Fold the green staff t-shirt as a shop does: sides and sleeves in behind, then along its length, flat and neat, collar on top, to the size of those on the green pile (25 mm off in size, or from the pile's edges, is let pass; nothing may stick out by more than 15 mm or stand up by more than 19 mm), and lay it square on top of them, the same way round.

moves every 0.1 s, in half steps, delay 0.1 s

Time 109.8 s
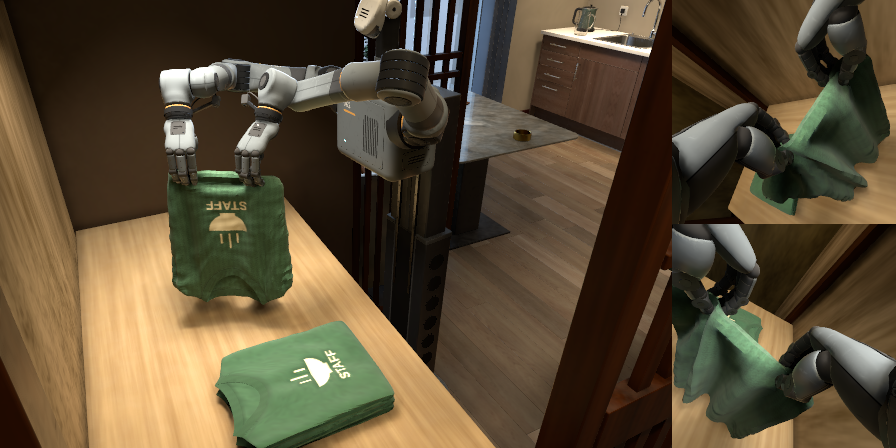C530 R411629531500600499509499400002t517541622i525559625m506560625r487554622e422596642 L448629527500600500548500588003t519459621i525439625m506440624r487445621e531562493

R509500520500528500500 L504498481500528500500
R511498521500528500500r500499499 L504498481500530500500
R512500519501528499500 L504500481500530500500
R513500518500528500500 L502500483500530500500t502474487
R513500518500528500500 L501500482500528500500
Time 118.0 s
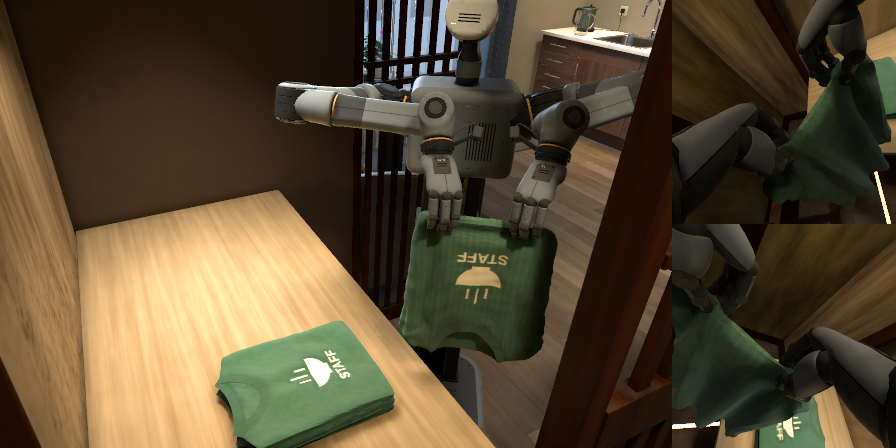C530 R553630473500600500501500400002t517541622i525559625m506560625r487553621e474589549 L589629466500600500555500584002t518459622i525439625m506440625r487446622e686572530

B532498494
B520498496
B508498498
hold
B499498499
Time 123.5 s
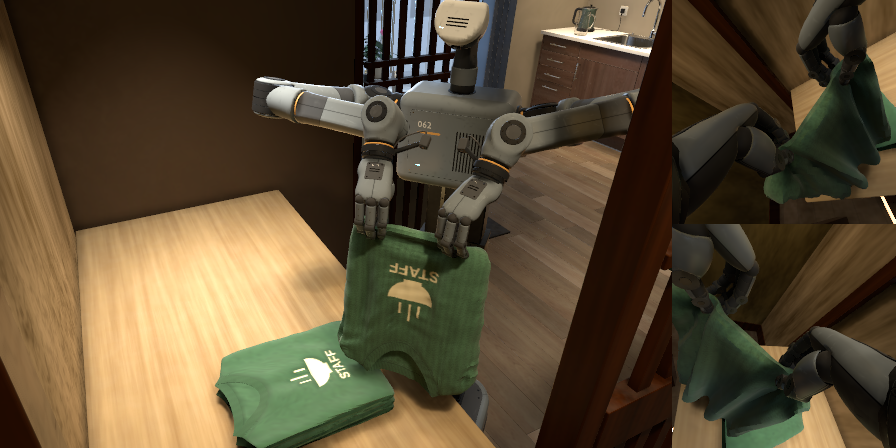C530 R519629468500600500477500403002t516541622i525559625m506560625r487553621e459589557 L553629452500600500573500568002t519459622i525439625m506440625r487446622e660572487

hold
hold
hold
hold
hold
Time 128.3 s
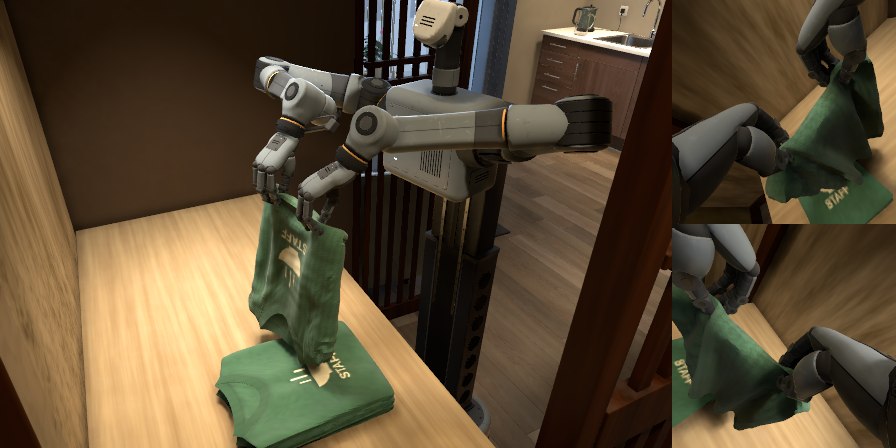C530 R466629503500600500435500424002t515541622i525559624m506560625r487553621e452589609 L489629474500600500596500528002t520458622i525439625m506441625r487447621e600572456

hold
hold
hold
hold
hold
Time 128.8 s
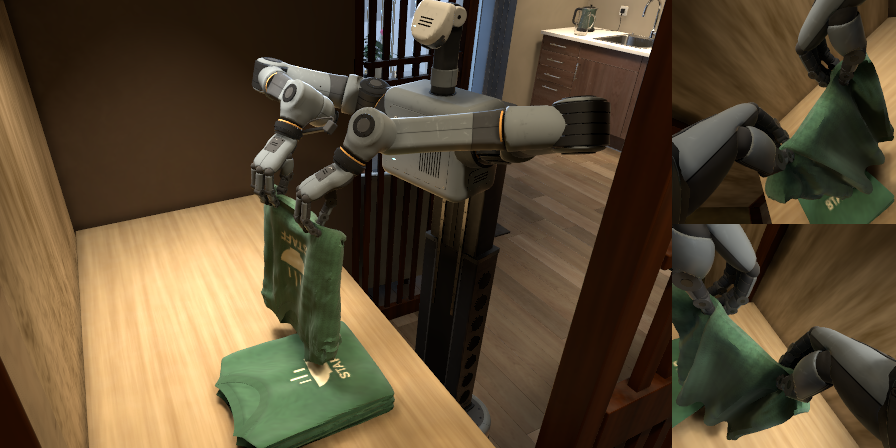C530 R465629502500600500435500424002t515541622i525559624m506560625r487553621e452589609 L488629474500600500596500528002t520458622i525439625m506441625r487447621e600572456

hold
hold
hold
hold
hold
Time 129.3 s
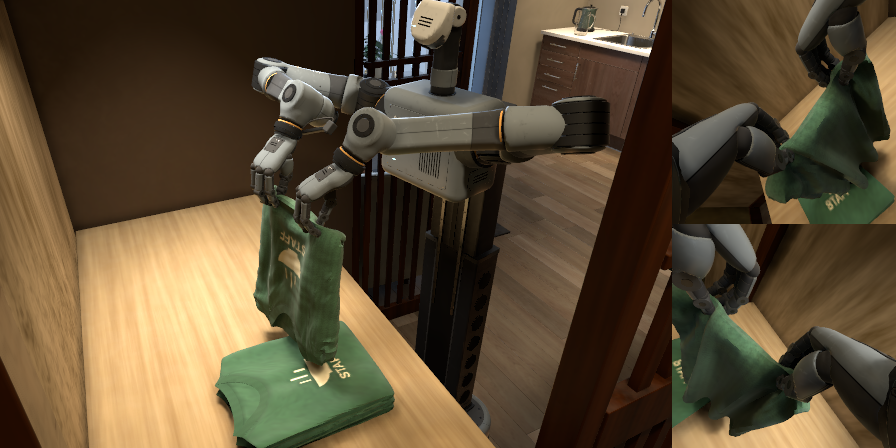C530 R465630502500600500435500424002t515541622i525559624m506560625r487553621e452589609 L488629474500600500596500528002t520458622i525439625m506441625r487447621e600572456

hold
hold
hold
hold
hold
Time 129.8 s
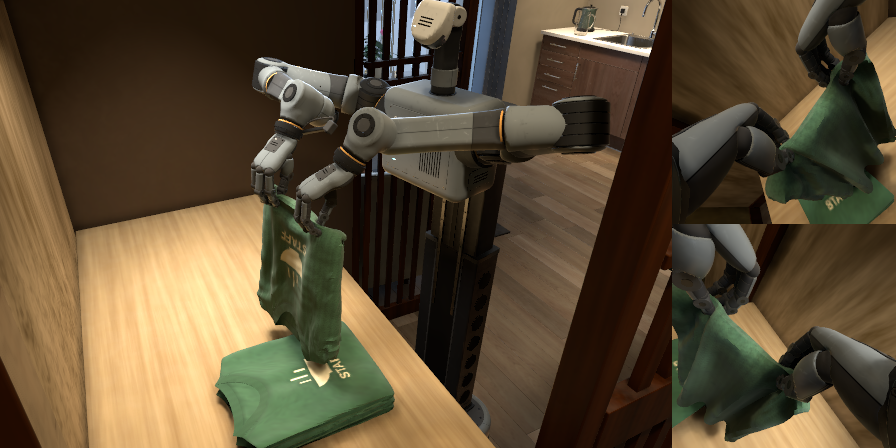C530 R465629502500600500435500424002t515541622i525559624m506560625r487553621e452589609 L488629474500600500596500528002t520458622i525439625m506441625r487447621e600572456

hold
hold
hold
hold
hold
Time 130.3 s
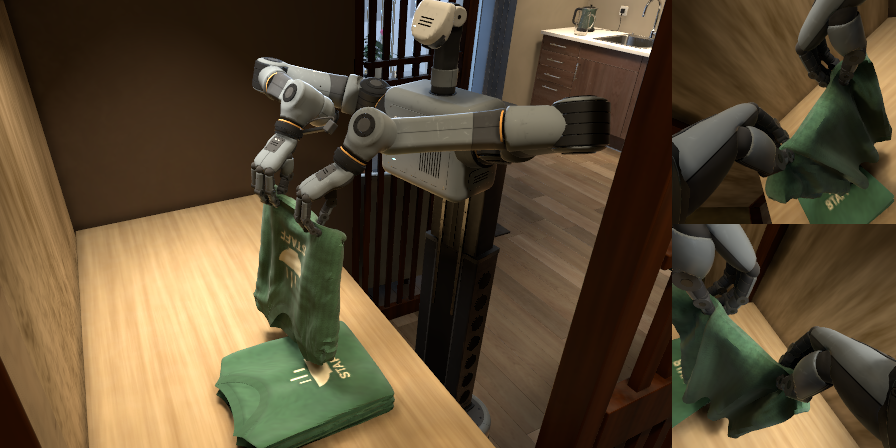C530 R465629502500600500435500424002t515541622i525559624m506560625r487553621e452589609 L488629474500600500596500528002t520458622i525439625m506441625r487447621e600572456

hold
hold
hold
hold
hold
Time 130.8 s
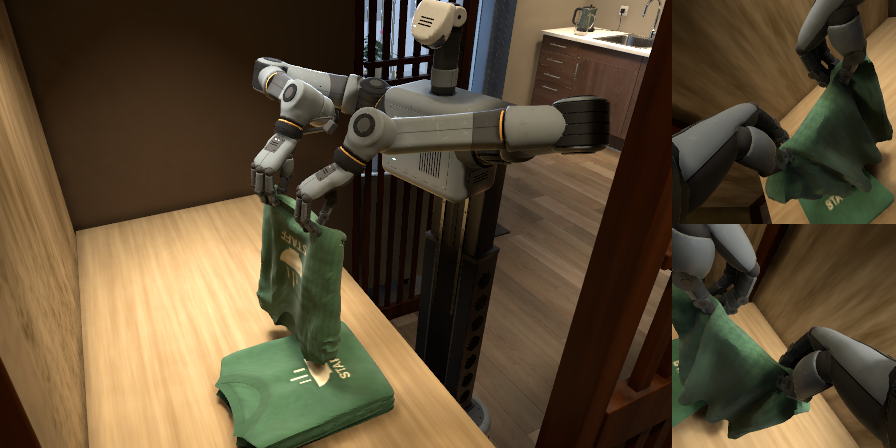C530 R465629502500600500435500424002t515541622i525559624m506560625r487553621e452589609 L488629474500600500596500528002t520458622i525439625m506441625r487447621e600572456

hold
hold
hold
hold
hold
hold
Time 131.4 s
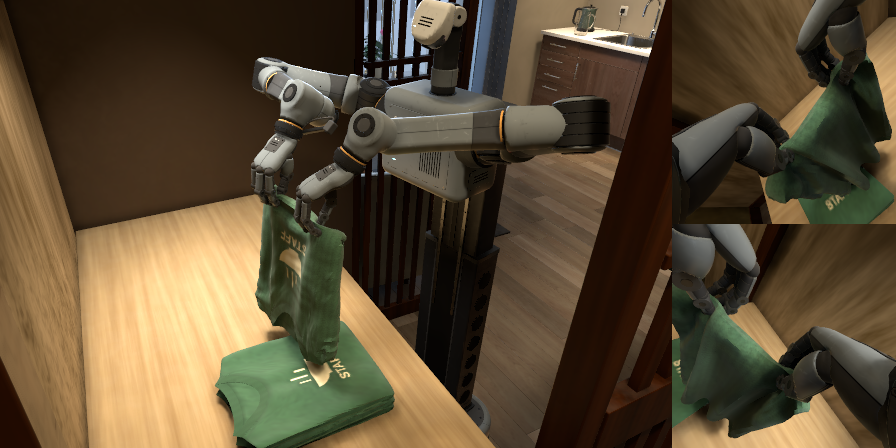C530 R465629502500600500435500424002t515541622i525559624m506560625r487553621e452589609 L488629474500600500596500528002t520458622i525439625m506441625r487447621e600572456

hold
hold
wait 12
R494498495 L494498492
R488498486499502501500 L488498483500502503500
R485500481497504503500 L482500478
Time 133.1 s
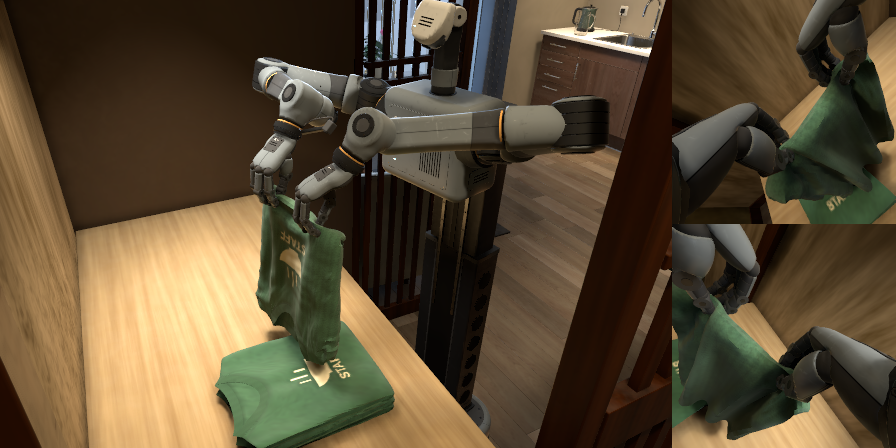C530 R464629501500600499435499424002t515541622i525559624m506560625r487553621e452589608 L487629472499600500596501527002t520458622i525439625m506441625r487447621e599572456

R484502476 L481502474500502503500
R481500477497502503500 L479500472499504504500
R479500475497504503500 L478500471499504504500
R479500475497504503500 L476500470499504504500
R479498472496504504500 L475498468499504504500
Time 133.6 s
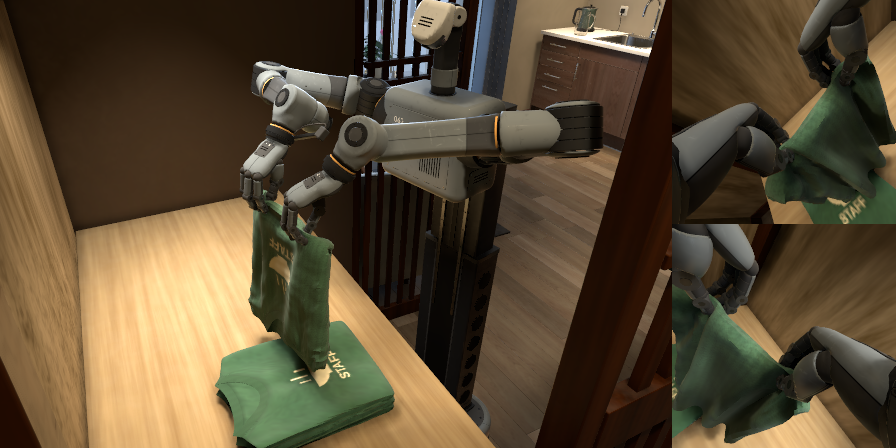C530 R459630495498600497433497426002t515541622i525559624m506560625r487553621e452590604 L481629465497600499597503524002t520458622i525439625m506441625r487447621e597573455

R476498470496504504500 L474498467499504504500
R475500468497504503500 L473500464497504506500
R474500467496504504500 L472500463499504507500e482502499
R475500465496504504500 L471500461500504506500e480498501
R475498465496504504500 L471498461500506506500
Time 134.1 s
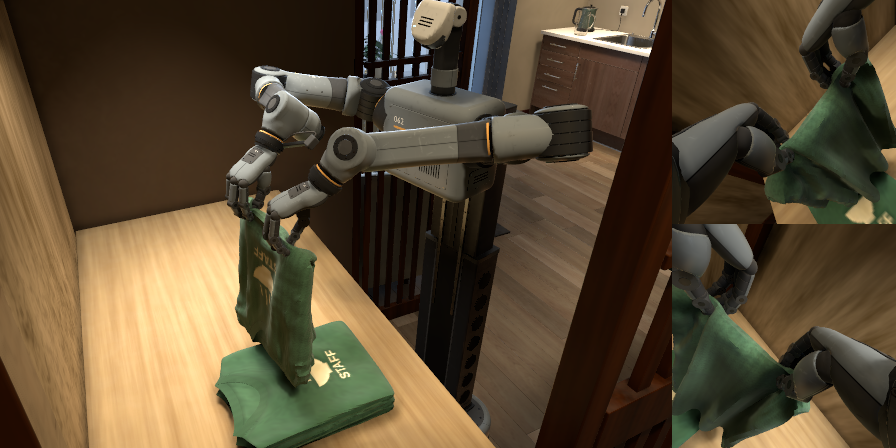C530 R452630485494600494430492429002t515541622i525559625m506560626r487553621e452592595 L473629454492600499598508520002t520458622i525439625m506441625r487447621e591574454

R472498465496504504500e505498472 L469500460497506506500
R472500465496506504500e505500474 L469500460497504506500
R473498464495506506500e506502470 L469500460499504507500
R472500465496504504500t506527487e506504470 L468498459499504507500
R471500464496504504500e508504469 L468498459497504506500
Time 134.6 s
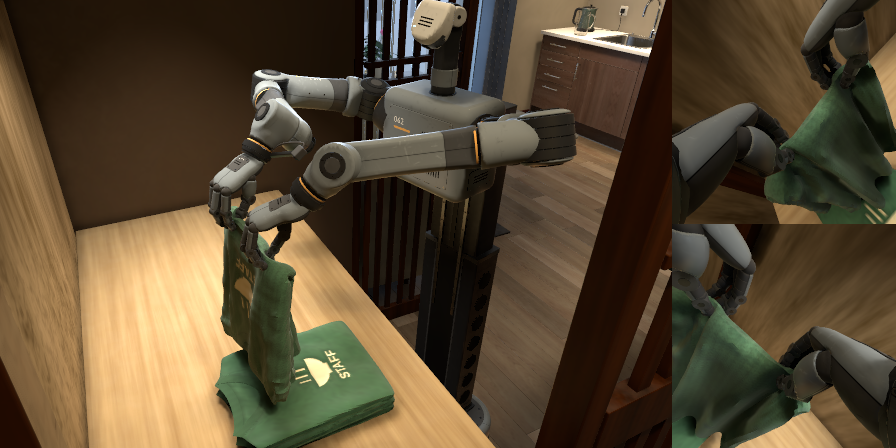C530 R445630476490599492427487432002t515541621i525559625m506560626r487553621e453592589 L465629445487599499598513516002t520458622i525439625m506441625r487447621e585576454

R472500463496504504500 L469500460497504506500
R472498465495506506500 L469500460499506507500
R474498467495506506500i498481492m500487494 L469498460
R474498467496504504500 L471498461499504504500
R474498467496504504500 L471500464497504506500
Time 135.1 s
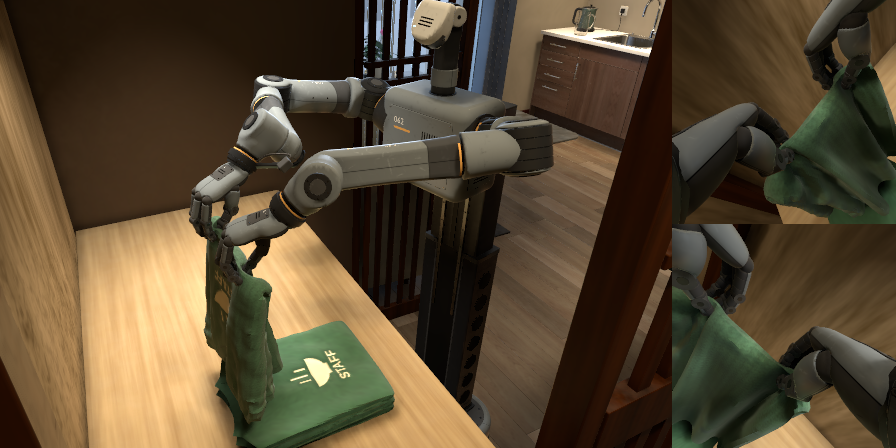C530 R437630465485598489425481436002t515542622i525559625m506561626r487553621e456594578 L455629432482598499598518511002t520458622i525439625m506441625r487447621e575582454

R475500468496504504500 L473500464499504507500
R476500470496504504500 L473498464499504507500
R478498471496504504500 L475498465499504504500
R479498472496504504500 L475498468499504504500
R479498475497504503500e515498476 L478498471499504504500e465512511
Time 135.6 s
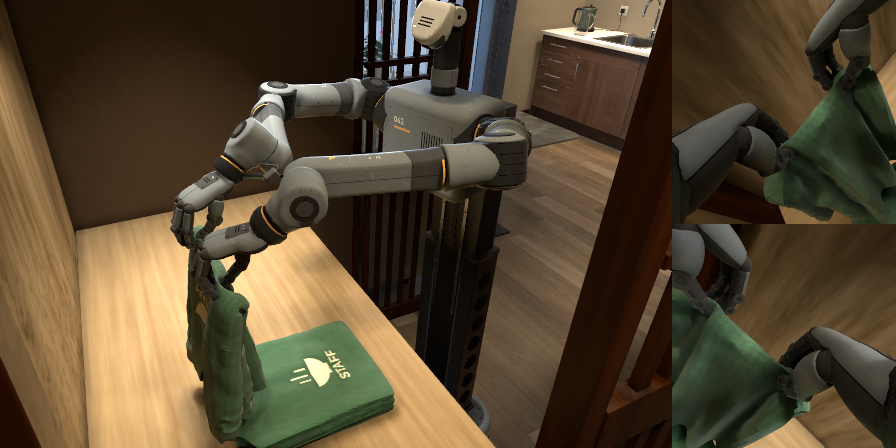C530 R430630456481597486424477440002t515542622i525559625m506561626r487553621e460596570 L447630423477597499597523507002t520458622i525439625m506441625r487447621e565588455

R480498478497504503500 L479500472499502504500
R484498479 L482498475497502503500
R485500481497502503500 L485500478497502503500
R487498485497502503500 L485498481499502504500
R491498492497502503500
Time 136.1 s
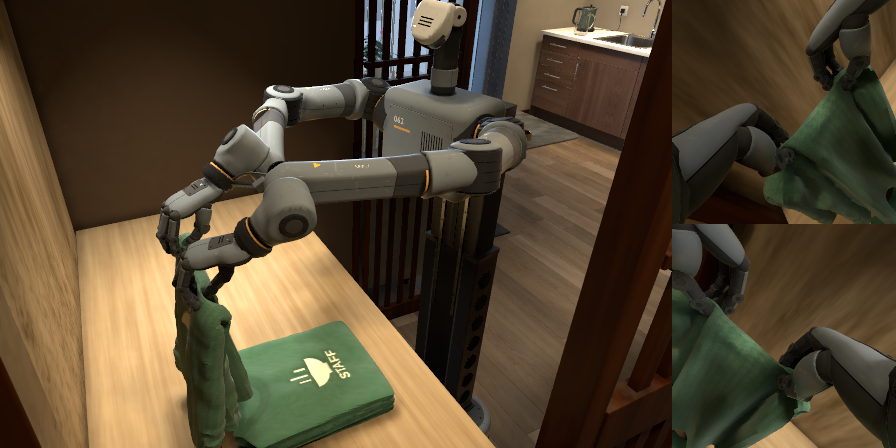C530 R426630450479597485423474442002t515542622i525559625m506561626r487553621e464597564 L442630416474597499596526504001t520458622i525439625m506441625r487447621e556592458

hold
Ri498480492
L503496500
hold
Rr500499500
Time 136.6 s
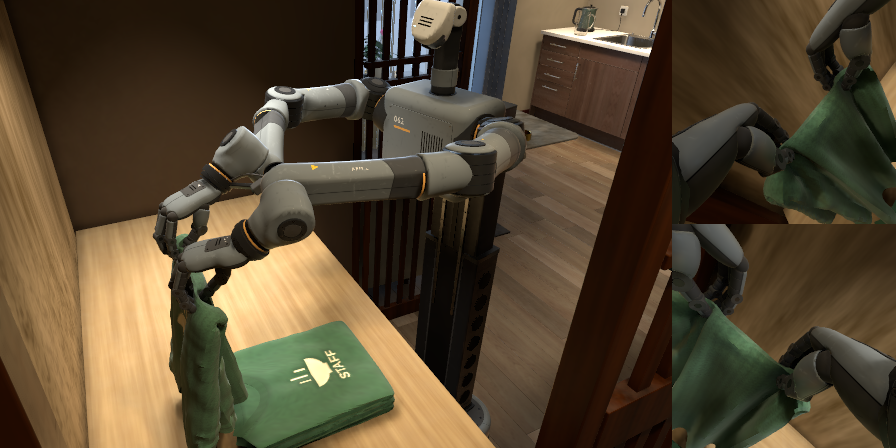C530 R426630450478596484423473443002t515542622i525559625m506561626r487553621e465597563 L442630416474596499596526504001t520458622i525439625m506441625r487447621e556592458

Rt506527486
hold
hold
hold
hold
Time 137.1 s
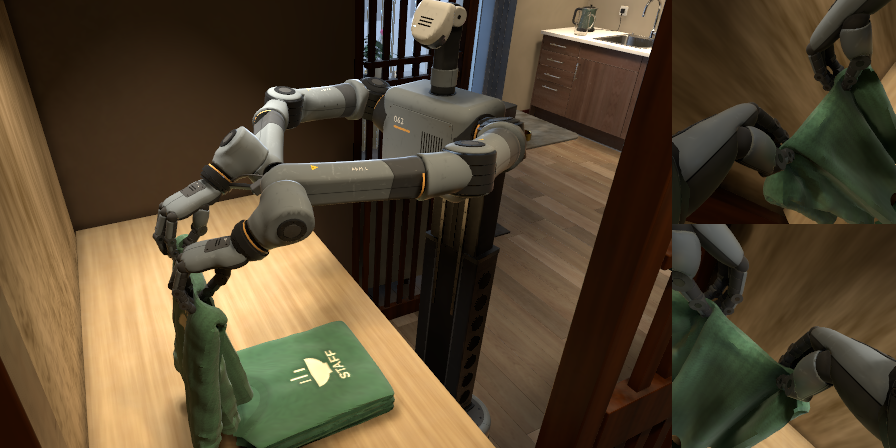C530 R425630450478596484423473443002t515542622i525559625m506561626r487552621e464597563 L442630416474596499596526504001t520458622i525439625m506441625r487447621e556592458

hold
hold
hold
hold
hold
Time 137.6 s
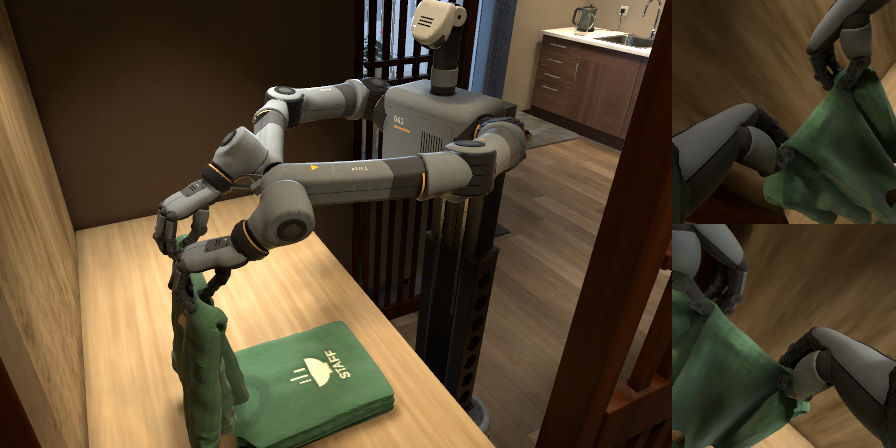C530 R425630450478596484423473443002t515542622i525559625m506561626r487552621e464597563 L442630416474596499596526504001t520458622i525439625m506441625r487447621e556592458

hold
hold
hold
hold
hold
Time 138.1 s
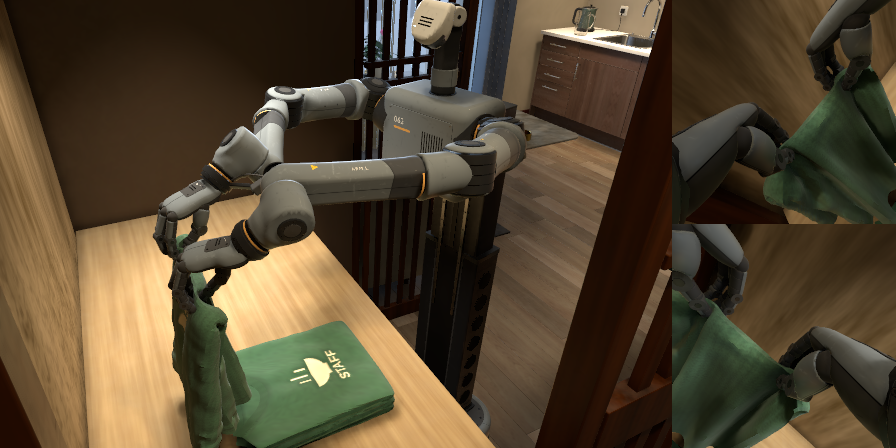C530 R425630450478596484423473443002t515542622i525559625m506561626r487552621e464597563 L442630416474596499596526504001t520458622i525439625m506441625r487447621e556592458

hold
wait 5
R500516506 L503516503
R502532510500500497500 L503532506
R502540510 L504538507
R503538511 L506536508
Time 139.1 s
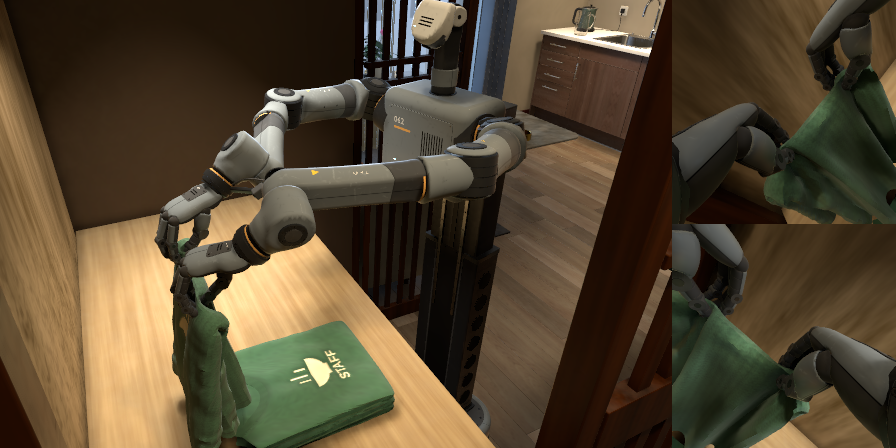C530 R426635451479597484422474443002t515542622i525559625m506561626r487552621e463600565 L442634417474596499596526504001t520458622i525439625m506441625r487447621e557594457

R520540516 L520540514
R537540522e484508526 L539540517
R547540525499500501500 L552540521e563490477
R550538525499500504500 L554540524500500503500e563490480
R552548527 L554548524500500506500e563494483
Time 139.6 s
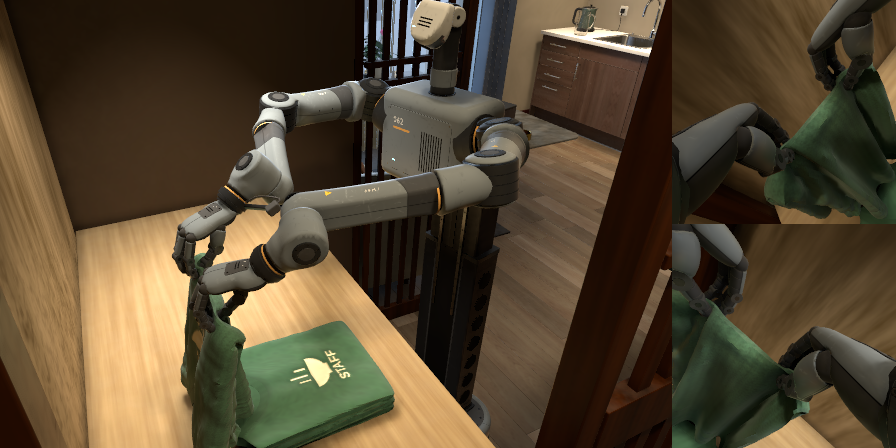C530 R434646455479596483423473443002t515542622i525559625m506561626r487552621e459603570 L450645421473596498596527504001t520458622i525439625m506441625r487447621e570593452

R553560528497502503500 L556558525500502506500e560498485
R555562527496502504500 L556560525500502506500e556494490
R556562528499500504500 L559562525500500506500e552490494
R555558530499500504500 L559558525e551498496
R553554528497500503500 L556556528502500504500
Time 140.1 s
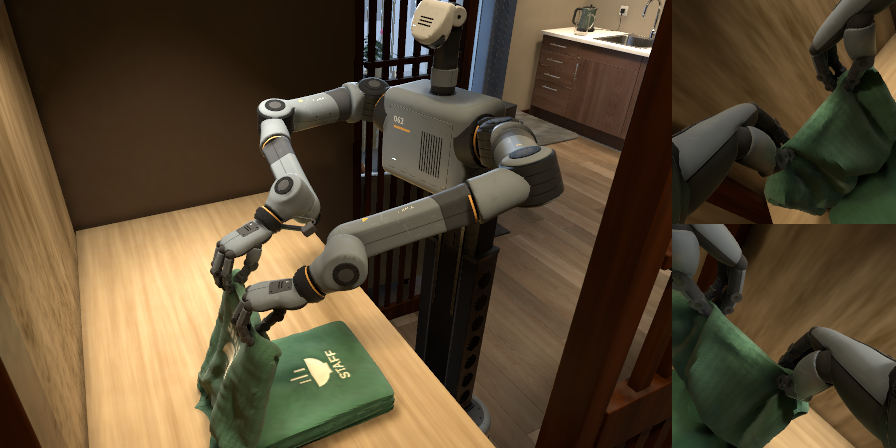C530 R448661462475595481424468444002t515542622i525559625m506561626r487552621e458611574 L464660428468595498595532504001t520458622i525439625m506441625r487447621e585592449

R552556527497500503500 L555558530503502506500
R556560528499500504500m500486494 L559564531503502506500
R556560528497500506500 L559562528502500507500
R557560529496500504500e507534498 L562562528500500506500
R557558529497500503500e510532495 L562558528500500506500
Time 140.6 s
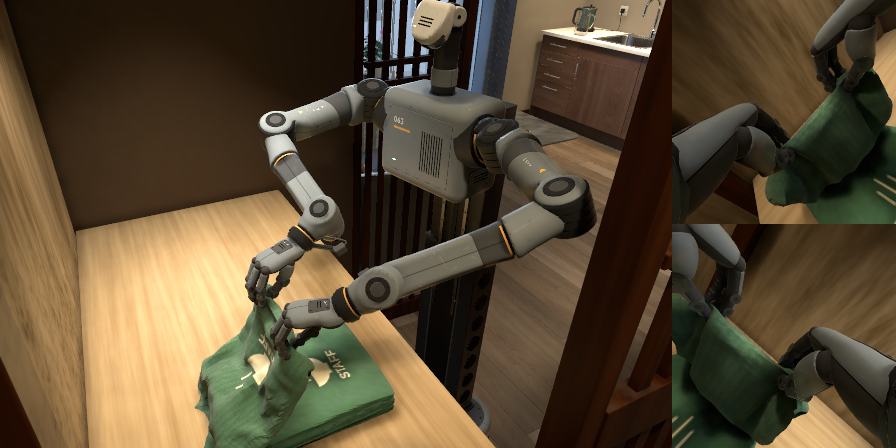C530 R463676469471593478425463445001t515542622i525559625m506561626r487552621e459620575 L479676435464593498593536504001t520458622i525439625m506441625r487447621e604613449

R557558529497500503500e514536491 L559556528500500506500
R557558529497500506500e515538492 L559558528500500506500
R556558528e517538491 L559560528502500507500
R555558527497500503500e521540489 L559560525502500507500
R556558528496502504500e524542489 L559560528500500506500
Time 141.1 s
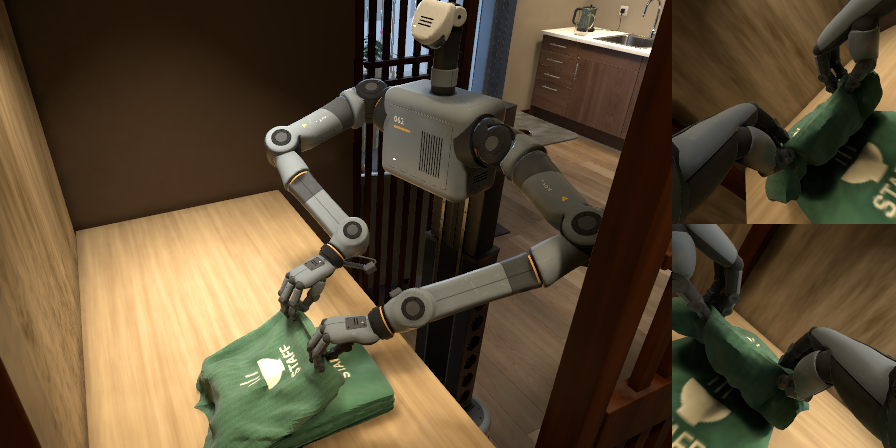C530 R477690476467591476427459445001t515542622i525559625m506561626r487552621e462628573 L493690441459591498591541504001t520458622i525439625m506441625r487447621e617627455

R557558529497502506500e527542489 L559556528499500507500
R556558528499500504500e528542488 L559556528
R539540520 L543540519500500503500
R517518511500500500500 L519516509
hold
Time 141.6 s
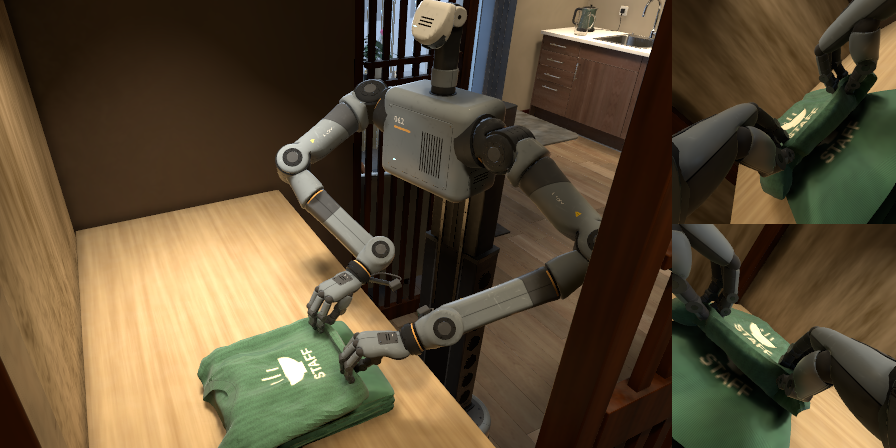C530 R492704482464589473428455447001t515542621i525559625m506561626r487552621e469639570 L508704448455589498589545504001t520457622i525438625m506441625r487447621e631641467

R496502502500500500500 L497500500
hold
R499500501
hold
hold
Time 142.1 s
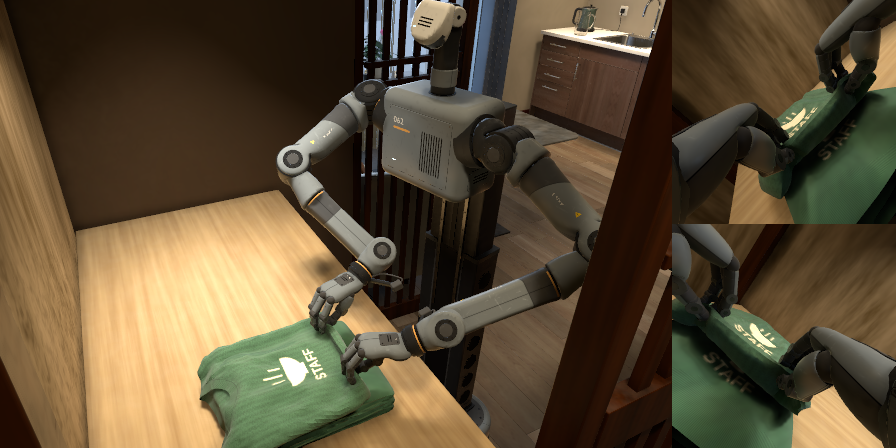C530 R492705482464589472428455447001t515542621i525559625m506561626r487552621e469639570 L507705448455589498589545504001t520457622i525439625m506441625r487447621e630641467

hold
hold
hold
hold
hold
hold
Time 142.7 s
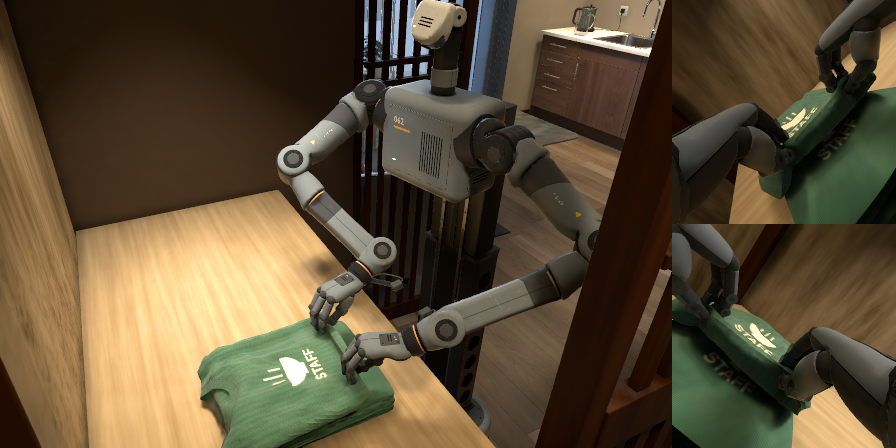C530 R492705482464589473428455447001t515542621i525559625m506561626r487552621e469639570 L507705448455589498589545504001t520457622i525439625m506441625r487447621e630641467

hold
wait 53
R507506507 L510504507500500503500
R517512511500500503500 L520510511
R523516513 L526514513500500503500
R526516513497500503500 L527514512499500504500
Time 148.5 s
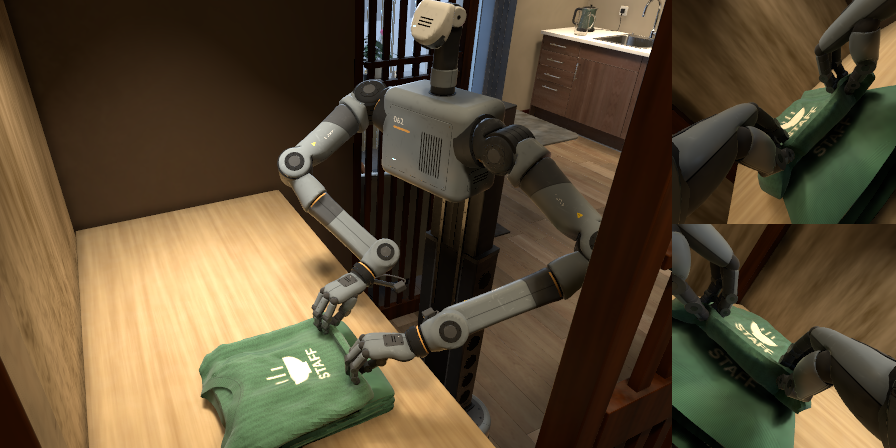C530 R494707484463589472429454447001t515542621i525559625m506561626r487552621e470641570 L510706450454589498589546504001t520457622i525438625m506441625r487447621e632642469

R524516512 L527514512
R523516513499500501500 L524514512502500504500
R522514512499500504500e513510493 L523514511502500504500
R520514511e514508491 L521512509500500506500
R520512511499502504500 L521512509
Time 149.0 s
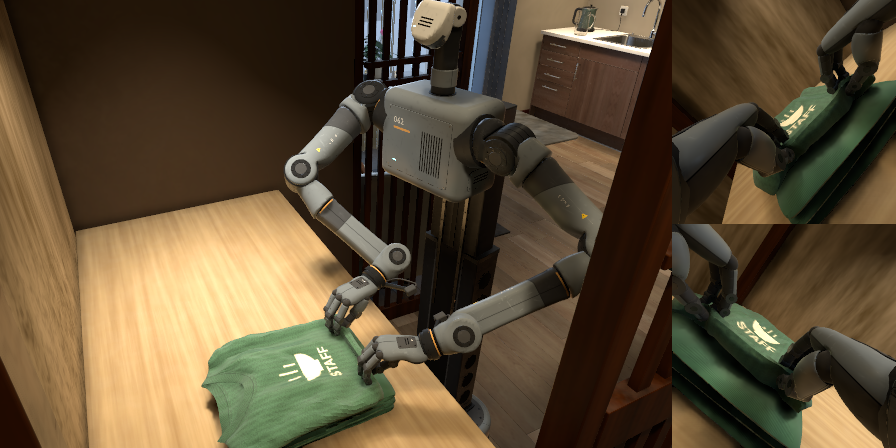C530 R501710487461587470430451448002t515542621i525559625m506561626r487552621e474645569 L516710453451587498587549504001t520457622i525438625m506440625r487447621e638645475

R520512511497500503500 L521512509500500506500
R520514511497500503500 L520512511500500506500
R517514511499500504500 L519510509499500504500
R510508507 L513506507
hold
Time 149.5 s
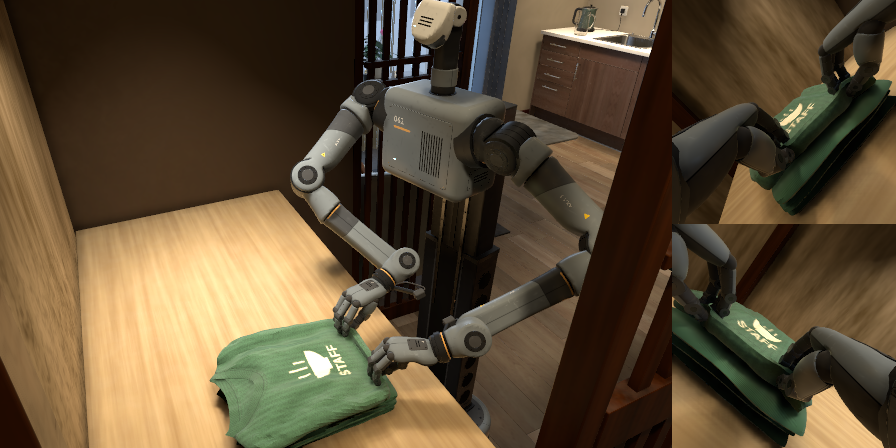C530 R506713489457585468432447450002t515542622i525559625m506561626r487552621e478649568 L522714455447585497585553504001t520457622i525438625m506440625r487447621e642647482

hold
R499502501
hold
hold
hold
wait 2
